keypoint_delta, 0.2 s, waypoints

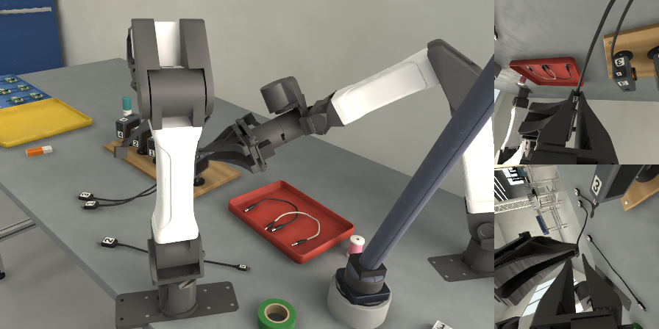R -49 419 807, -87 40 -29, 38 92 13, 18. L -87 427 794, 61 77 19, -29 -1 96, 10. Camera 563, 3 48 88, 100 -7 0

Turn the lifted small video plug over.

R494503498499500501499500501 L500500500503500490497500510
